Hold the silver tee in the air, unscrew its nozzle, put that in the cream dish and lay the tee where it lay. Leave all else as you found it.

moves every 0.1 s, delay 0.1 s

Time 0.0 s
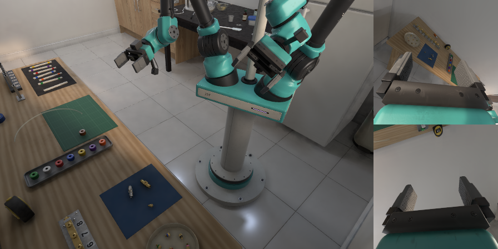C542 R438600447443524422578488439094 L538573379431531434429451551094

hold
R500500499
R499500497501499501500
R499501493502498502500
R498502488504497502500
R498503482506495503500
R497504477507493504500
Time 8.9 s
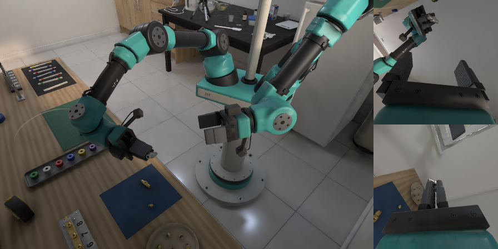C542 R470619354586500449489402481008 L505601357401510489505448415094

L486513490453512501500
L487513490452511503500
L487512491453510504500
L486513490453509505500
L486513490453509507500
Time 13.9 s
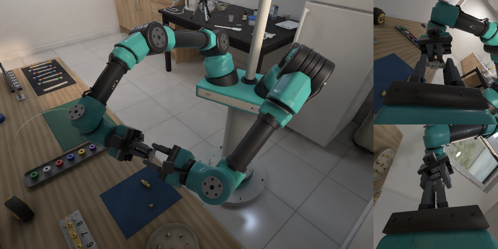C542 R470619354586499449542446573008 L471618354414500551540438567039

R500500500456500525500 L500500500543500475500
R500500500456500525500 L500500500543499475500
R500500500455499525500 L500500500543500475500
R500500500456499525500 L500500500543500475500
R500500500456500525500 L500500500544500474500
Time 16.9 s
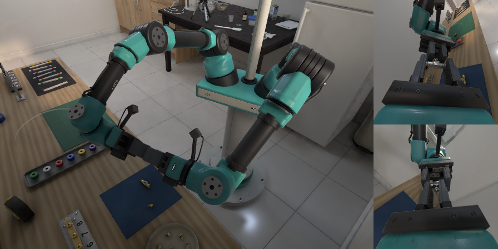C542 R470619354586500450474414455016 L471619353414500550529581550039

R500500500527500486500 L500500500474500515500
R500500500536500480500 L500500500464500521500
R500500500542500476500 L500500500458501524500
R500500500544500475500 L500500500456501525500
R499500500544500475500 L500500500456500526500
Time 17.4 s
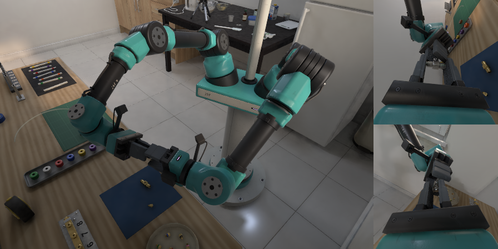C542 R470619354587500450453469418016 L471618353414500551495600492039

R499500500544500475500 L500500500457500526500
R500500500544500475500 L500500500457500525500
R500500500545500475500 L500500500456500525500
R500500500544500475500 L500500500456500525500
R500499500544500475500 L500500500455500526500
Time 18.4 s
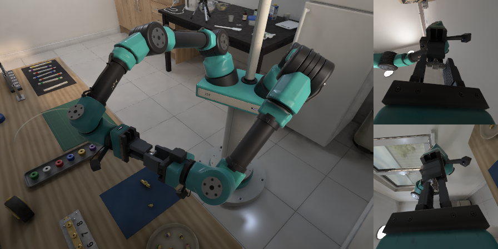C542 R470620354587500450503600505016 L471619353414500550455455423039

R500500500544500475500 L500500500456501526500
R500499500545500475500 L500500500456500526500
R499500500545500475500 L500500500457500526500
R500500500544500475500 L500499500456500526500
R500501500544500475500 L500500500456500526500
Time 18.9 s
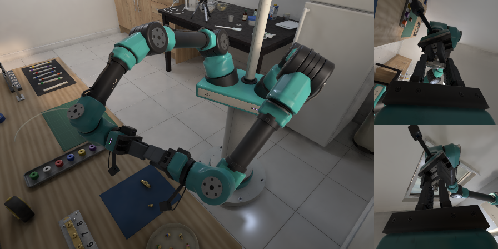C542 R469619354587500450543551574016 L471619353414500551493401488039

R500500500544500475500 L500500500456500525500
R500500500544500475500 L500500500456500525500
R500500501544500476500 L500500500456500526500
R500500500545500476500 L500500500456500526500
R500500500545500475500 L500500500456500525500
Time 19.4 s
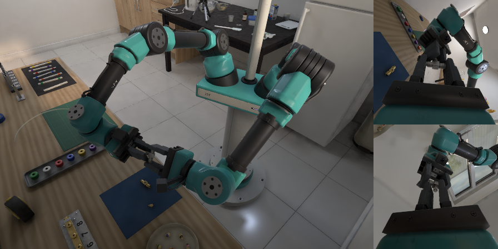C542 R469619354587500450545459579016 L471619354414500550538433564039

R500500500544500475500 L500500500456501525500
R499500500544500475500 L500500500457501526500
R500500500544500476500 L500500500457500526500
R500500500540500478500 L500500500460500523500
R500499500535500480500 L500500500465500520500
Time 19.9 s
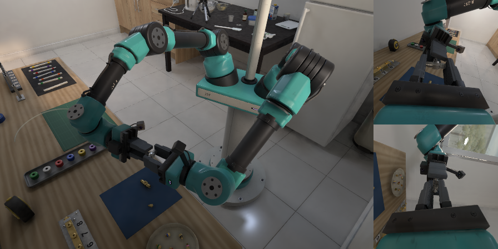C542 R469620354587500450509402516016 L471618354414500550549523584039

R500500500526500485500 L500500500475500515500
R500500500515500492484 L500500500485500509500
R500500500508500496500 L500500500492500504500
hold
hold
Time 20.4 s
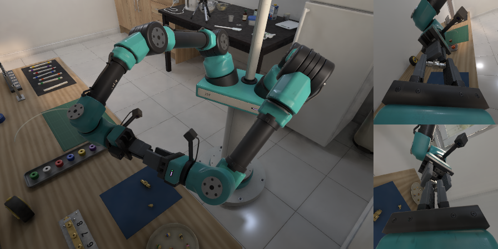C542 R469619354587500450489402481008 L471619354414500550541559570039

hold
hold
R500500500489500506500 L500500500511500494500
R500500500477500513500 L500500500523500487500
R500500500467500519500 L500500500533500481500
R500500500459500523500 L500500500540500477500
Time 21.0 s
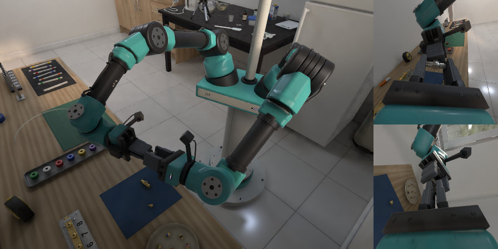C542 R469619354587500450507401512008 L471618353414500551549526583039

R499500500456500524500 L500500500543500475500
R499500500456500524500 L500500500544500474500
R499500500456500524500 L500500500544500474500
R500500500456500525500 L500501500543499474500
R500500500455500525500 L500501500543499474500
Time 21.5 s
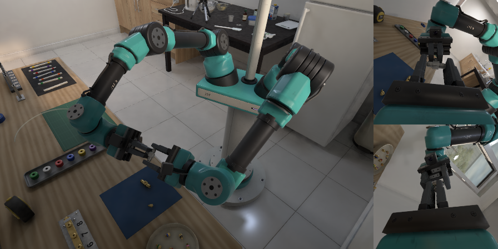C542 R469620354587500450544455577008 L471618354414500551539436566039

R500499500455500525500 L500500500544500474500
R499499500456500524500 L500501500544500474500
R500499501456500525500 L500500500544500474500
R500499501455500525500 L500501500544500474500
R500499501455500525500 L500501499544499474500
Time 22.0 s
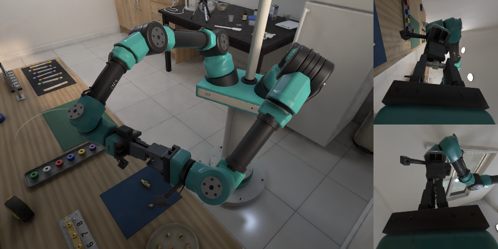C542 R469619355586500449544548576008 L471618354414499551496400491039

R500500500456499525500 L500501499543499474500
R500500501456499525500 L500500499543500474500
R500500501456499525500 L500501499544500474500
R500500501456500525500 L500500499544500474500
R500500501456500525500 L501500499543500474500
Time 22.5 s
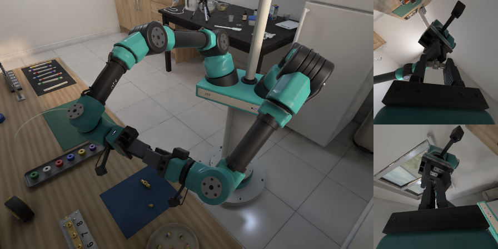C542 R469619354586500449505600508008 L471619354414500551455452425039

R500500501455499525500 L500500499544499474500
R500501501455499525500 L500500499544499474500
R500501501456500525500 L500500499544500474500
R500501501457500525500 L500499498544500475500
R500501501456499525500 L500499499544499475500
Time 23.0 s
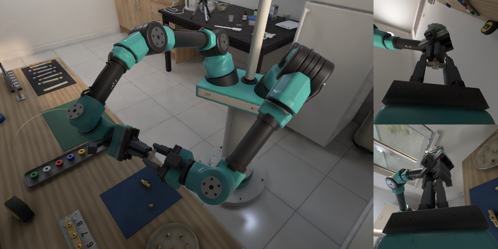C542 R469619355586500449461564434008 L471619354414500551455546423039

R500501501456499525500 L501499499543499475500
R500501501456500525500 L501499499543499475500
R499501501456500525500 L500499499544500475500
R499501501456500525500 L500499499545500475500
R499501501456500525500 L500499499544500475500
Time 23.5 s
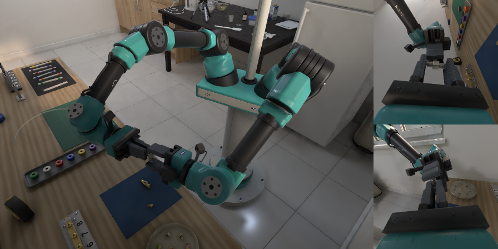C542 R469619355586500450452472417008 L471619354414500551494599489039

R500500501458499523500 L501499499541500476500
R499501501463499521500 L501499499537499478500
R499501500470500517500 L501499499530499483500
R499500500480500511500 L500499499520500489500
R500501500490500506500 L500500500511500494500
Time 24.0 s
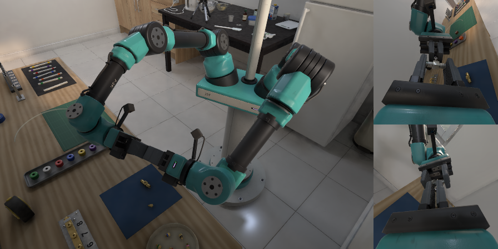C542 R468619355587500450473416453008 L471618353414500551528583548039

R499500501496500502500
R498500501
R497500501
R498500501
hold
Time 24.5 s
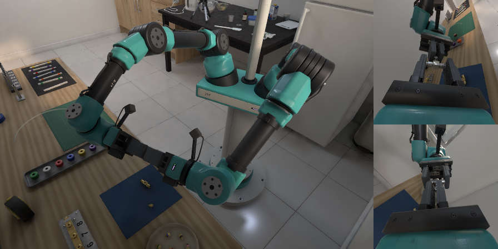C542 R467620355587500450474414456008 L471618354414500551530581551039

hold
R497502500506501501500
R495504499513501502500 L500500499
R498506496521501503500 L503501496498500500500
R502509491528502504500 L508502491495500499500
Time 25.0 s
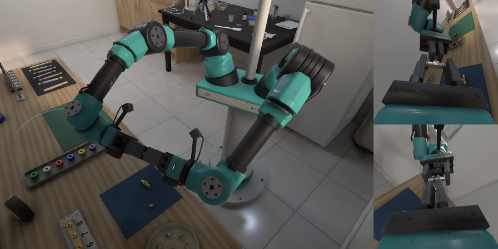C542 R466621355586511450476423441008 L472619353414501551530581550039

R507510485533504505500 L513503485492500498500
R511511481536507506500 L517505479489501498500
R513511480536511507500 L522506473485501497500
R513511480535515508500 L526507469482500496500
R514511478534518509500 L528507467481500495500
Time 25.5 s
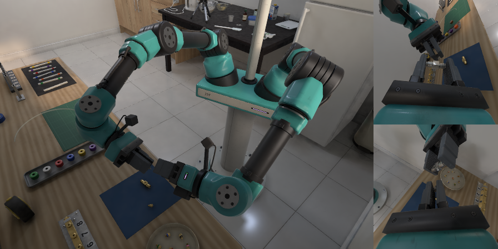C542 R471627345575551457467472410008 L482621340414517549534590528039

R514512477532521509500 L529508465481500494500
R514513477529525510500 L530509464480500493500
R514514476525528510500 L529509464480501493500
R514515475522531510500 L529508464480501492500
R513517475519533511500 L530508464479500492500
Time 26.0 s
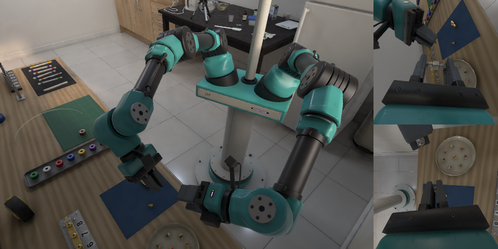C542 R478634332545582463428509431008 L498626321419544538546589494039

R514519475514534511500 L529506465480500492500
R513521475510533510500 L526507467482500491500
R512522476506531508500 L522506472485500492500
R510522478502528507500 L518505478488499494500
R508518483500521505500 L513503484491499496500
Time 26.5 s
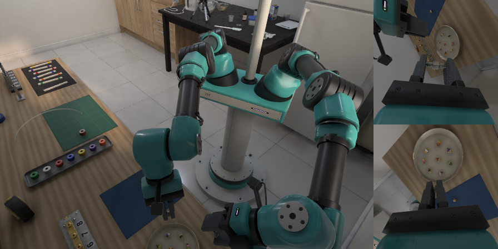C542 R485645319508593463401503486008 L511630304426565520557575468039

R506512489499513504500 L508501490494500497500
R502507495499506502500 L504501495497500498500
hold
R499500500500500500500
hold
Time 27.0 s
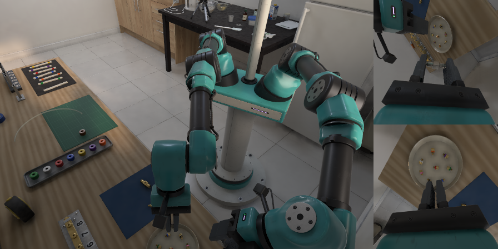C542 R486648316501592462400500498008 L514630301428568516560571463039

hold
R501509499499504500500
R502517499498508500500
R502519499498508500500
R501517499498505500500
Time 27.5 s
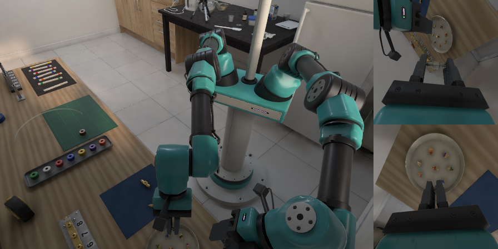C542 R487654316497592460400500507008 L514630301428568516560571464039

R501515499499502500500
R500512500
R500507500
R500502500500500500510
R500500500500500500505
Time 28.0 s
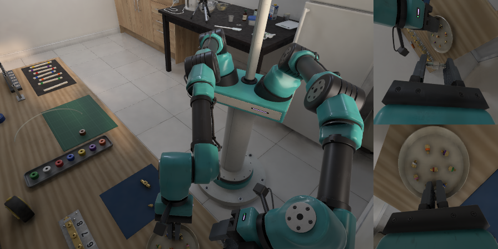C542 R487659316496591459400500509008 L514630301428568516560571464039

R500500500
hold
hold
hold
hold
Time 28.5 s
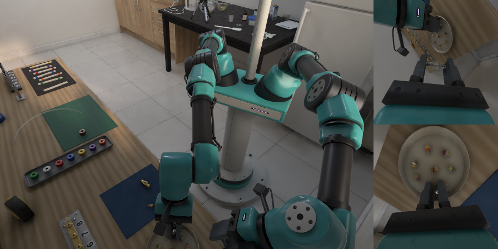C542 R487659316496591459400500509013 L514630301428568516560571464039

hold
R500491500
R499481502500499500521 L499500501
R495471511501494498500 L493500508502502501500
R489469523503488494500 L485499517505504502500
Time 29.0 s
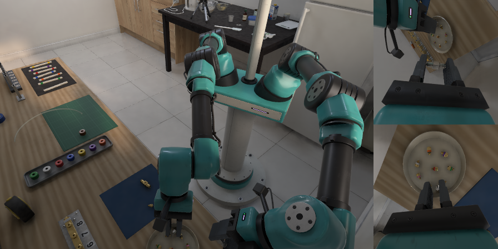C542 R486652318499591460400501505026 L512630302428567518559572464039

R481474537502481491500 L476499528509507503500
R476483548499475488500 L468499538512510505500
R473485552494475487500 L461499546514512506500
R473486551490477488500 L459498549514512506500
R472485552486480489500 L458498550514512506500
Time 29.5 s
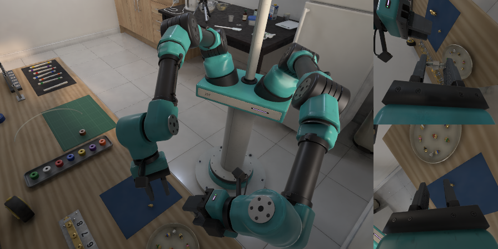C542 R474641342533585459409518463034 L494629324429554544546584471039

R473485550483483489500 L459498549514513506500
R474486546482487491500 L458499550513513507500
R477488540483491494500 L459498549512513507500
R483491530486494497500 L462498545511512507500
R488494519490497498500 L467499539509510506500
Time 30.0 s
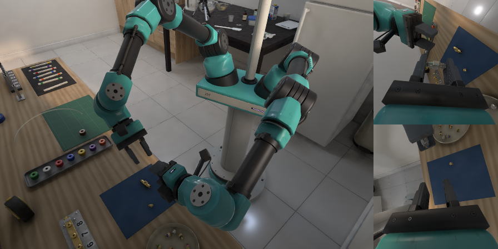C542 R461634365552565445421512440034 L472628351438532571530594483039

R495497509 L476499528506507505500
L484499519504505503500
L492500509
hold
hold
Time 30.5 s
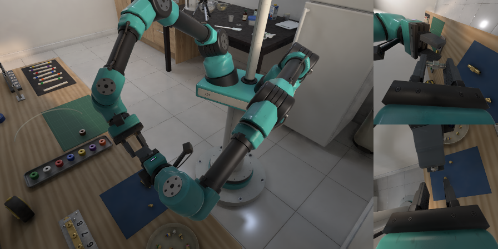C542 R460634367554562443422511439034 L464628360442525578524596487039

hold
R503500493499500500492
R506500486498500499500
R508499485
R507498488
R505498493
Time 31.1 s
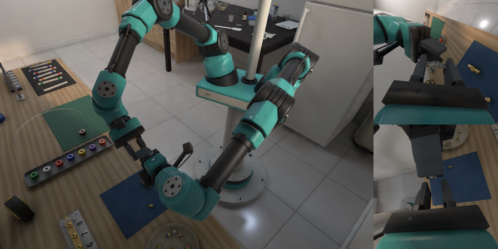C542 R462633362554561442422511438026 L464628360442525578524596487039

R502499498
hold
R500500500500500500474
hold
hold
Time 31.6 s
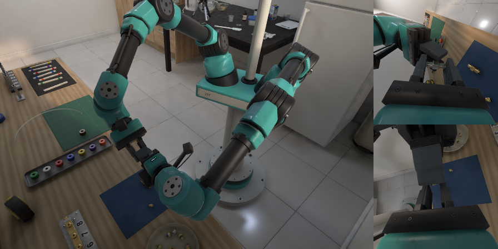C542 R463633361554561442422511438013 L464628360442525578524596487039

hold
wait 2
L500500500500500501514
hold
L500500500500500500500
hold
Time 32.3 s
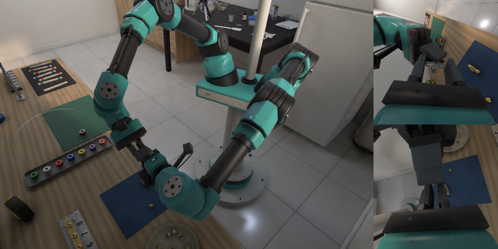C542 R463633361554561442422511438012 L464628360442524578523596487052

L500500500
hold
R498501502502502498500 L503498496
R495503504505507495500 L509496489502500499500
R494504503509512492500 L514495487507499498540
R494504500512517488500 L518495493513496496540
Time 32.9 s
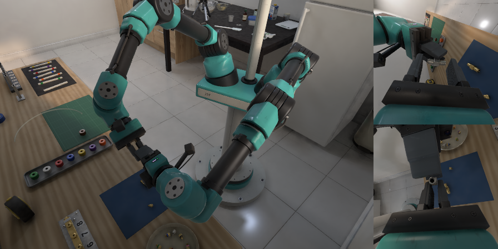C542 R462634362553561441418518445012 L467627357442523578525596490053

R495504497514521485500 L520493497517494495540
R497504496514522484500 L519494501518491494532
R497504495514521484500 L516497505516489494500
R497503495513520484500 L516496508514488494500
R497504494513522483500 L517497508514486493500
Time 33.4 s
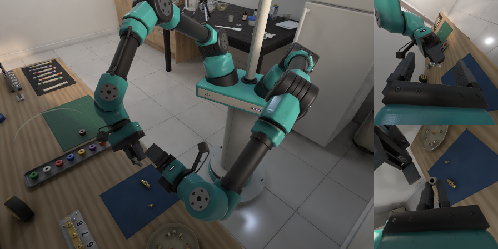C542 R459636360548562438416552487012 L477624357432506573533591524093

R497504494515525481500 L520497509514483491500
R496505493516527479500 L522498510513482489500
R496506492517530475500 L525498511512479487500
R495507492518533472500 L528499512511477484500
R495506492518535471500 L530500513509477482500
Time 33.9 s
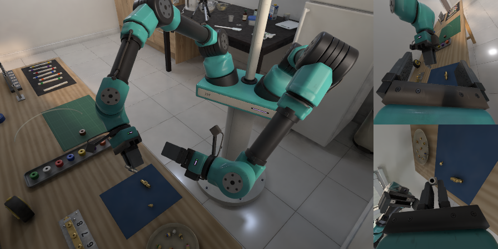C542 R458639356541562434453577543012 L489623362411506545534574558094

R495506492518536470500 L531500514507478481500
R495507492516535469500 L531500514506479481500
R495507492515536469500 L532501514505480480500
R494508492515536468500 L531501513504482481500
R495508491514536468500 L529500512503484482500
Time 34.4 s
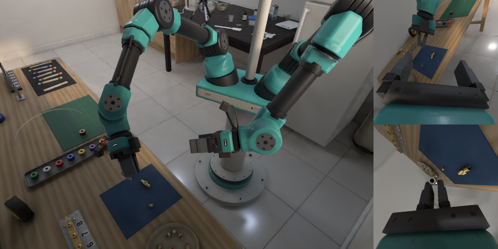C542 R455642352531562428538561570012 L507623369407536509529554579094

R495510491512535468500 L523501510502488486500
R495510492511535467500 L516500507502492490500
R495517493509531471500 L507501503501496494500
R497522495507524478500
R498523497504514487500
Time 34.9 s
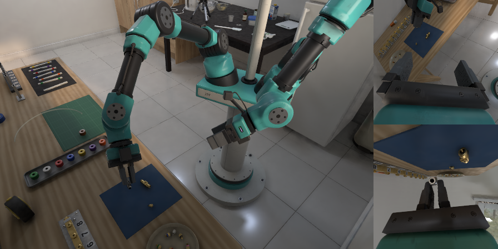C542 R452650347522562424594508534012 L516624373415553496524546586094

R499519499
R500515500
R501512500500500500500
R500506500
hold
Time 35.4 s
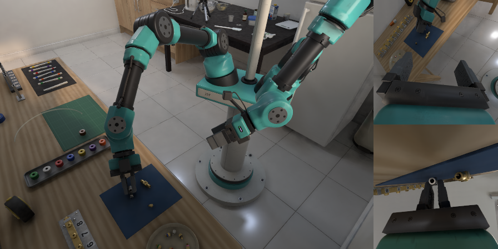C542 R452658347520561424597500526013 L516624373415553496524546585094

hold
R500504500501500500512
L500500500
hold
hold
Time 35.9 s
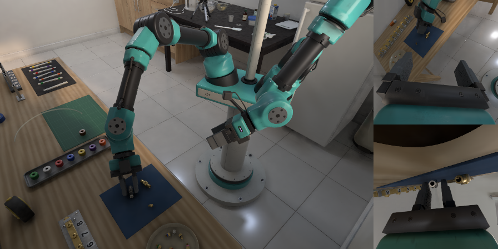C542 R452659347521562424597500526024 L516624373415553496524546585094

R500497500
R500489500
R499480502500500500540
R498469507499500500540
R496461515499500500540
